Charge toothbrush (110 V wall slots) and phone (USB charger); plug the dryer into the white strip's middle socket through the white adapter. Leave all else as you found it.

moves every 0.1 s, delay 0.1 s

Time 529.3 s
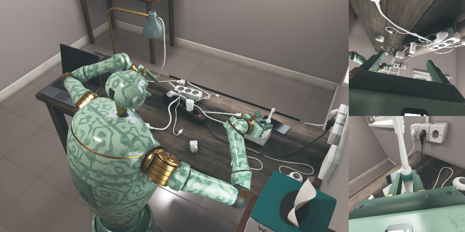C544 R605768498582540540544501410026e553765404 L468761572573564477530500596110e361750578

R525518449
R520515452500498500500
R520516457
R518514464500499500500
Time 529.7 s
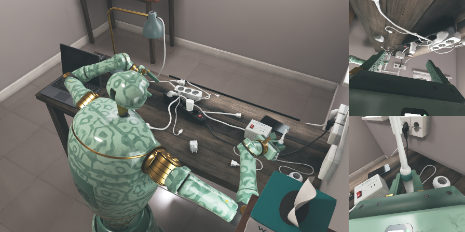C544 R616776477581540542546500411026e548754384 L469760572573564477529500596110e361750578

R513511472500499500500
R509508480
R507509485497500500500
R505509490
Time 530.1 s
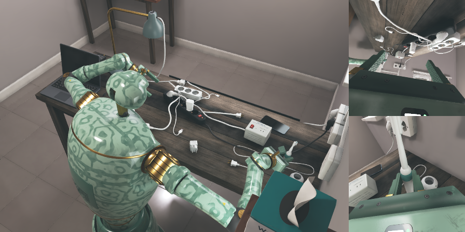C544 R620779468580539545548503412026e545748378 L468761572573564477529500596110e361750578

hold
hold
hold
hold
R502501497
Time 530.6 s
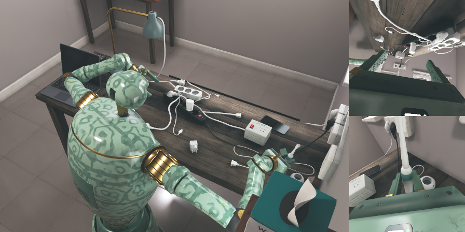C544 R621779467580539545548503412026e545747377 L469761572573564477529500596110e361750578

R502493498495501500500
R501485500495501500500
R499478502497500500500
R498481502498500500500
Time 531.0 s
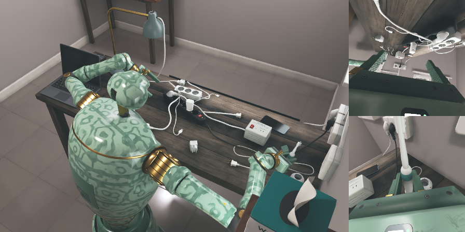C544 R622774466581542542547498412026e546746378 L469761572573564477530500596110e361750578

R499488501
R500494501
hold
R499499500
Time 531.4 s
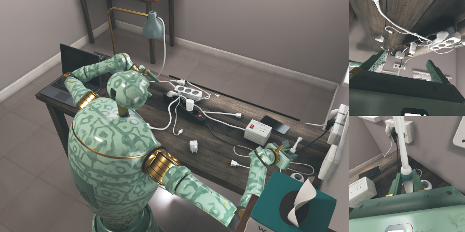C544 R622771467580542542547497412026e546746378 L469761572573564477529500596110e361750578

hold
hold
hold
R504496496499500500500
R510493492498500499500
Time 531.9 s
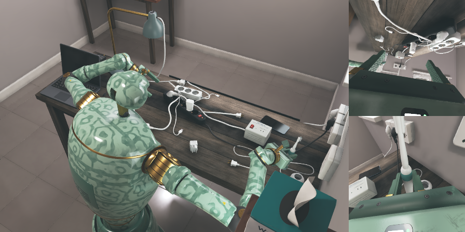C544 R622770466581543541547497412026e546745378 L469761572573564477529500596110e361750578

R517493487497500499500
R522497483495500499500
R523500482495500499500
R521501484495501499500
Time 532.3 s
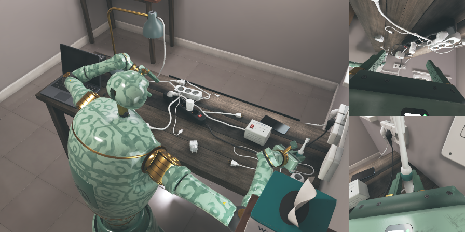C544 R629769461581544539547491412026e546744378 L469761572573564477529500596110e361750578

R513503489
R505506495
hold
hold
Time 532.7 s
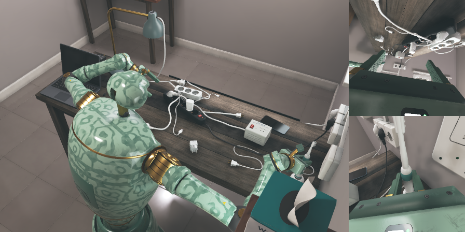C544 R634771457581545537546488412026e546744378 L469761572573564477529500596110e361750578

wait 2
R499500500500499500500
hold
R500501500
R500502500
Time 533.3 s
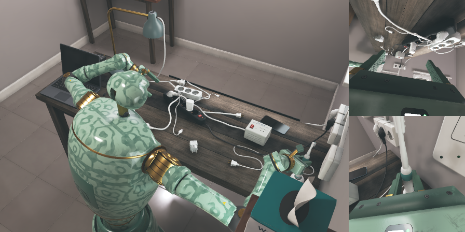C544 R634771457581545538547488413026e546744378 L469761572573564477529500596110e361750578

R499504500
R499505500
R499505500
R500505500
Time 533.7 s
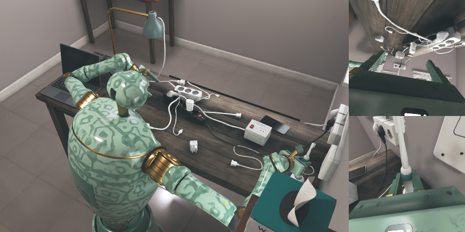C544 R634773457581545538547488413026e546745378 L469761572573564477529500596110e361750578

R500505500
R499505500
R499505499
R499505499
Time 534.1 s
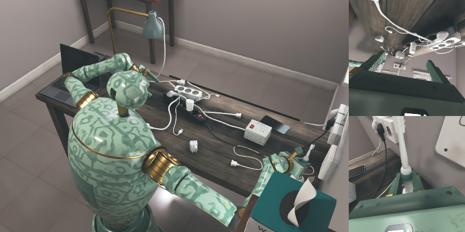C544 R634776457581545538547488413026e546746378 L469761572573564477529500596110e361750578

R500499500
R500499500
hold
hold
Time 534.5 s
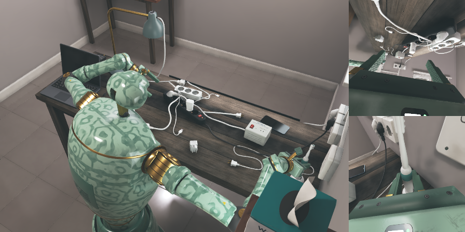C544 R634776457581545538547488413026e546746378 L469761572573564477529500596110e361750578

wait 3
R500500500
hold
hold
R500500499500500500524
hold
hold
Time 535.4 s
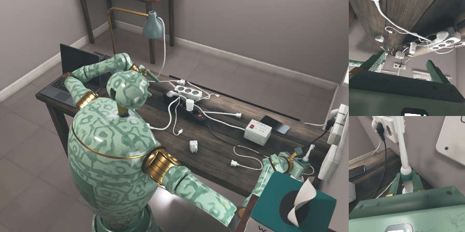C544 R634776457581545538547488413048e546746378 L469761572573564477529500596110e361750578

hold
hold
hold
hold
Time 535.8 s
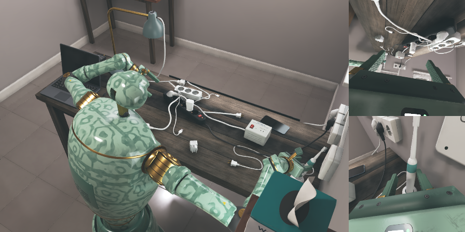C544 R634776457581545538547488413050e546746378 L469761572573564477529500596110e361750578

hold
hold
hold
R503497498503504505500
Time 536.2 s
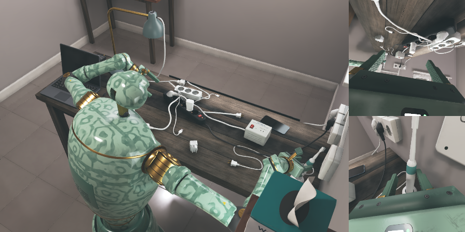C544 R634776457581545538547488413050e546746378 L469761572573564477529500596110e361750578

R506494497507508510503
R509493496509510513500
R509494497509510513493
R509498499505507509500
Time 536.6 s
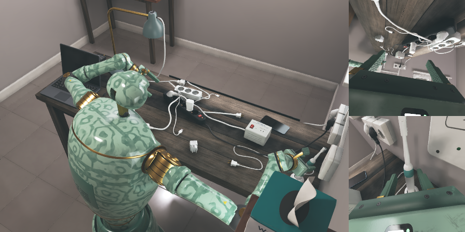C544 R637774456578554533536505407048e548747382 L469761572573564477529500596110e361750578

R508503502
R505503502
R502501500
R500499499
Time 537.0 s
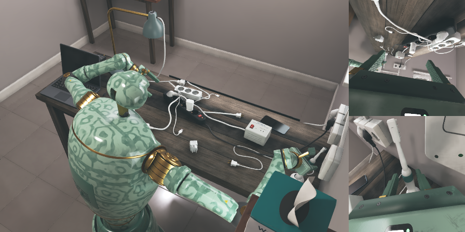C544 R640775456577556532533508406046e550749385 L469761572573564477529500596110e361750578

hold
R500499500501500500497
R500500500501500500460
R499500500500501500460
R499500500500500500477
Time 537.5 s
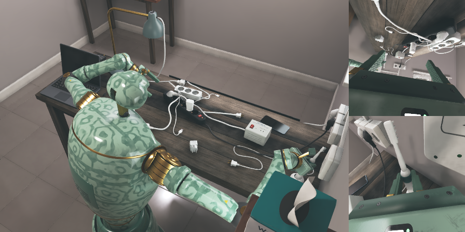C544 R640774456577555532533508406023e550749385 L469761572573564477529500596110e361750578

R499500500500500500500
hold
hold
R496499499499500496500
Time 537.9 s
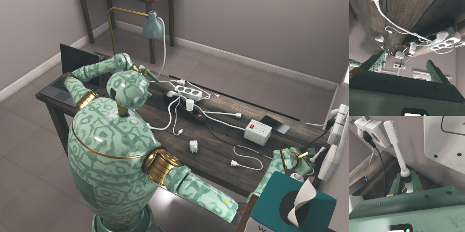C544 R640774456577555532533508406023e550749384 L469761572573564477529500596110e361750578

R492498499499500492500
R490498499499500490500
R489498500499500491500
R490498501499500492500
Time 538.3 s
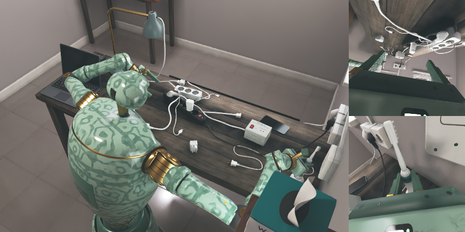C544 R636774456584545531534502406023e547748381 L469761572573564477529500596110e361750578

R492498501499500493500
R495498500500500495500
hold
hold
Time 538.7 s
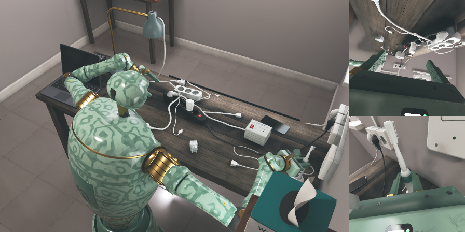C544 R634774457587540531534499406023e547748379 L469761572573564477529500596110e361750578

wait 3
R499500500
R499502500
R500503500
R500504500
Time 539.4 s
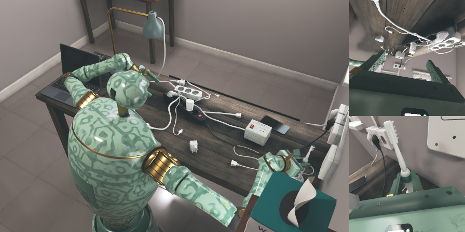C544 R634774457587539531534499406023e546748379 L469761572573564477529500596110e361750578

R500500500
hold
hold
hold
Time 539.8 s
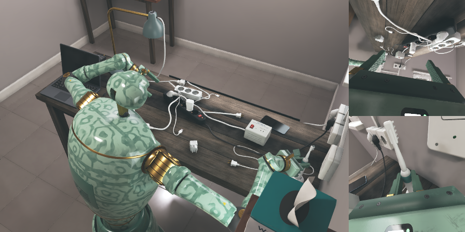C544 R634774457587539531534499406023e546748379 L469761572573564477529500596110e361750578

hold
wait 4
R500500500500500500510
R500500500500500500506
R500499499
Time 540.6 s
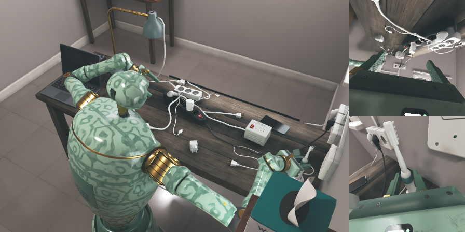C544 R634774457587539531534499406031e547748379 L469761572573564477529500596110e361750578

hold
R499499500500500500521
hold
R500499500
